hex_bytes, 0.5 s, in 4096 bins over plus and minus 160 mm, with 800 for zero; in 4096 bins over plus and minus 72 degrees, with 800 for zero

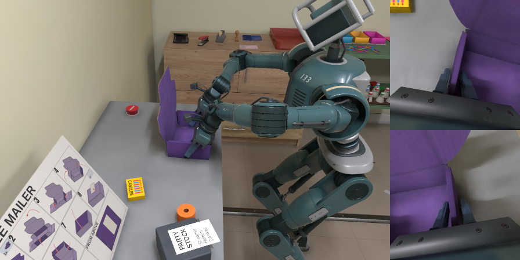R -2 714 1193, -55 83 2, 5 1 100, 26. L -14 710 968, -51 86 4, 8 -1 100, 27. Base. Camera 739, 1 54 84, 100 -1 0

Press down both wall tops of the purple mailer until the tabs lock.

8067FD7EA800800800C2C80A8087F7800800800C26800800800
